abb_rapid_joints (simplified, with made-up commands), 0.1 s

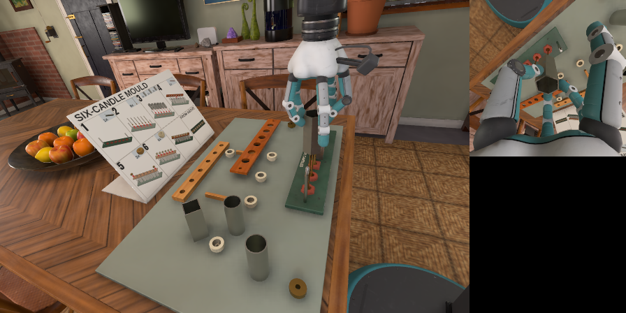R joints -13 9 135 0 36 1, 412 80 233, -1 0 -100, 98 19 -1, 37, tips 0 -25 146, 89 -29 145, 15 21 147, -16 22 147, -89 -29 145. Torso joints 756. Base. Camera 275 525 455, 52 -64 -56, -82 -56 -12
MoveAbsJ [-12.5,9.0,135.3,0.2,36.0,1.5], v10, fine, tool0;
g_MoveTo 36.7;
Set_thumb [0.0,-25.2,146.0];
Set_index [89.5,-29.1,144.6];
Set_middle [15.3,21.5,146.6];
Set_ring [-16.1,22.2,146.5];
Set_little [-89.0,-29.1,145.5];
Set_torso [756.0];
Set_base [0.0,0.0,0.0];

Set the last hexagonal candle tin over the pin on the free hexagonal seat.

MoveAbsJ [-12.7,16.5,135.7,-0.2,28.0,2.0], v300, fine, tool0;
g_MoveTo 21.8;
Set_thumb [0.0,-17.0,142.0];
Set_index [89.1,-29.1,144.8];
Set_middle [10.6,15.9,144.0];
Set_ring [-10.3,15.7,143.3];
Set_little [-89.4,-29.2,145.0];
Set_base [-0.1,-0.2,0.0];
